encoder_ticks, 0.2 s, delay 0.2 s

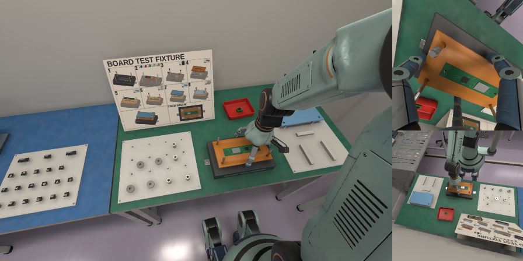R joints 11 7 131 4 32 -104, 316 -63 68, -1 1 -100, 0 100 1, 124, tips 0 -71 146, 60 34 149, -61 35 149. Torso joints 165. Base. Head -10 56. Camera 50 198 643, 55 -10 -83, -17 -98 0
2170,2127,3539,2097,2408,863,124,0,-71,146,60,34,149,-61,35,149,165,0,0,2048,1934,2684

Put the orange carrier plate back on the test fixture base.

2170,2119,3538,2093,2416,867,130,0,-73,146,62,35,149,-63,36,149,165,0,0,2048,1934,2684
